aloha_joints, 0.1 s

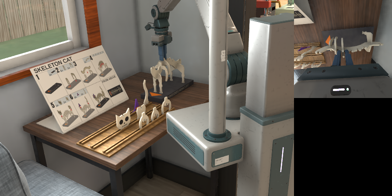R joints 2 32 6 92 -5 56 -24, 604 27 950, 0 -1 -100, 51 -86 1, 13. Torso joints 488. Base. Camera -898 685 1430, 86 -32 -39, -37 -93 -7
[0.026, 0.564, 0.110, 1.609, -0.079, 0.973, -0.421, 0.12, 0.488, 0.000, 0.000, 0.000]

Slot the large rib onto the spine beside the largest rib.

[0.031, 0.525, 0.127, 1.610, -0.083, 1.011, -0.462, 0.25, 0.488, 0.000, 0.000, 0.000]
